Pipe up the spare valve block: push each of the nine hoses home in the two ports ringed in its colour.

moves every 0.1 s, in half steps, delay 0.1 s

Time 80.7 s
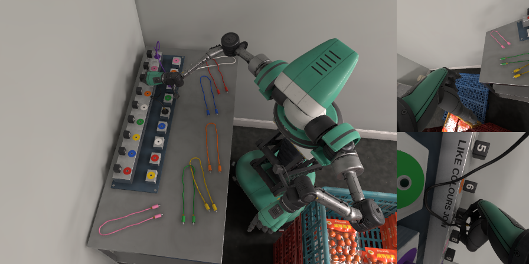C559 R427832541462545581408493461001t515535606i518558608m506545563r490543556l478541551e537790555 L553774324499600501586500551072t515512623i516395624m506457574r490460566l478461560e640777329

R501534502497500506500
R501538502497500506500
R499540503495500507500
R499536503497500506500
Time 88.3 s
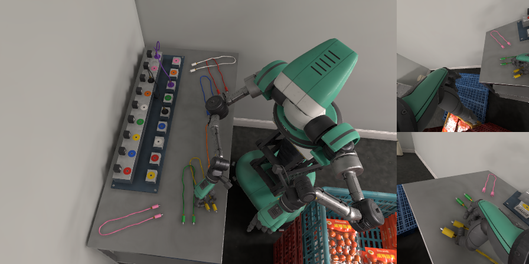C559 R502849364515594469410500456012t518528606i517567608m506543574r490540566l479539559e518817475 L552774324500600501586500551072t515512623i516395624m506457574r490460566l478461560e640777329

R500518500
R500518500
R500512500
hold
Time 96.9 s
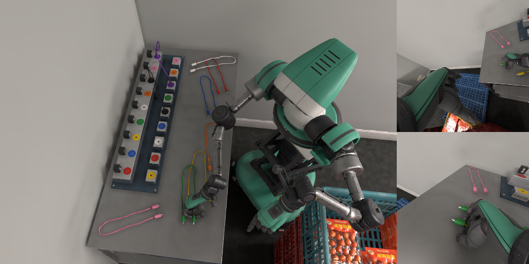C559 R488853350499588453400499500004t517533607i518560608m506544574r490540566l478539560e525813458 L552774325500600501586500551072t515512623i516395624m506457574r490460566l478461560e640777329

Rt501503497i501495497
Rt502515491i503486491m500500498r500500498l501501498
Rt504524484i505479483m500500497r500500497
Rt504526482i506477481m500500497l501500497
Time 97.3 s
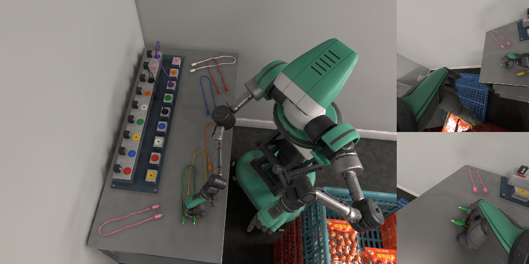C559 R488853350499588453400499500002t518534606i518558607m506544573r490540565l479539559e525813458 L552774325500600501586500551072t515512623i516395624m506457574r490460566l478461560e640777329

Rt503526483i506476482m500500497r500500497l501500498
R501492502t502522486i505478485m500500497r500500497l500500498
R501484502t501518490i504482489m500500497l500500498
R500470500t501514492i503485491m500500497r500500497l500500498
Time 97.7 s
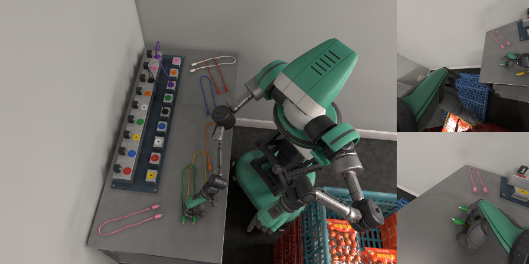C559 R488852350499588453400499500001t518535606i518558608m506544569r490540561l479540555e524813458 L552774324500600501586500551072t515512623i516395624m506457574r490460566l478461560e640777329

R500464500t501513493i503486492m500500497l500501498
R500474500m500500497r500501497l500501498
hold
Ri503486491m500500497r500501498l500501498
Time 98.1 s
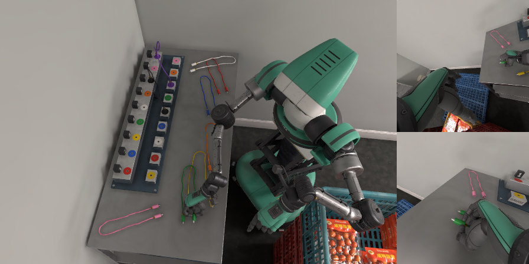C559 R488847350499588453400499500002t518534606i518558608m507544565r490541558l479541553e524811458 L552774325500600501586500551072t515512623i516395624m506457574r490460566l478461560e640777329

hold
hold
Rm500501499r499501499l500501499
hold
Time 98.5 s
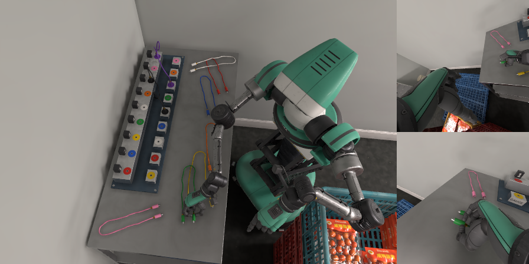C559 R488847350499588453400499500002t518534606i519558608m506545563r490542557l478542551e524811458 L552774325500600501586500551072t515512623i516395624m506457574r490460566l478461560e640777329

hold
R495466512r500502499
R489436526e477476524
R477426549t501514492i503485490e466474542
R468438570504498500500t501516491i503484489e463480557
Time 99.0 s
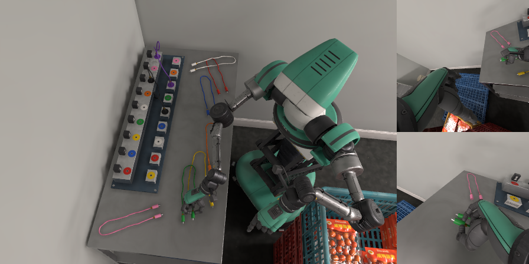C559 R487838354499588452400499500002t518534606i519558608m506545562r490543556l478542551e520807463 L552774324500600501586500551072t515512623i516395624m506457574r490460566l478461560e640777329

R464452584513496499500t502519489i504481487e464482563
R463462589520494498500t502521486i505479484e469480560
R465470593525494500500t503524484i506477481e475478557
R468474595529494502500t503526482i506475479e479476553
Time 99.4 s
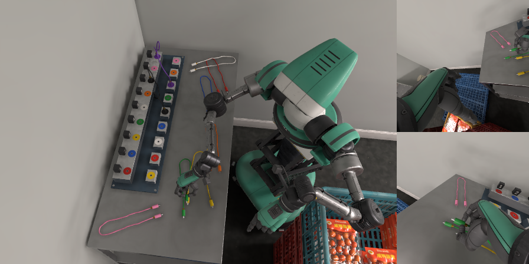C559 R479829372501592461400500498002t518534606i518558608m506545562r490543556l478542551e513803476 L552774325500600501586500551072t515512623i516395624m506457574r490460566l478461560e640777329

R472478598530492501500t504527481i507474478e482476551
R475484599532492500500e485478552
R479486598533492502500e488478552
R485490600533492502500e489482554
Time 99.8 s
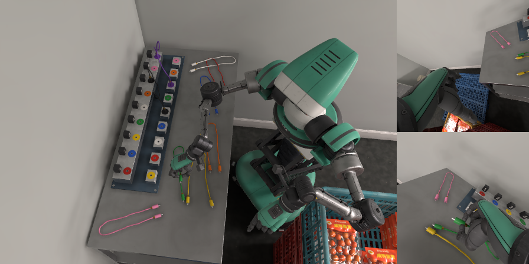C559 R473825396500599486400499491001t519535606i518558608m506545562r490543556l478542551e510799488 L552774325500600501586500551072t515512623i516395624m506457574r490460566l478461560e640777329

R489490600531492503500e493484557
R494492601531492503500e495484557
R497492602531492503500
R502496602532494505500
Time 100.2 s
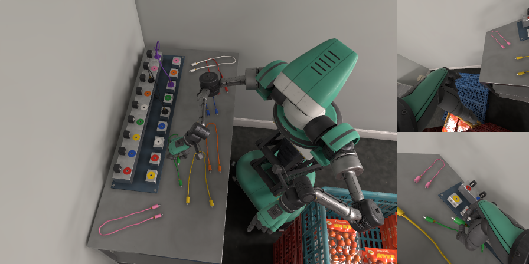C559 R471823416498600505401499486001t519535606i518558608m506545562r490543556l478542551e509796501 L552774324500600501586500551072t515512623i516395624m506457574r490460566l478461560e640777329

R503496601532494505500
R506496602532492505500
R510498600531492506500
R512498601531492506500
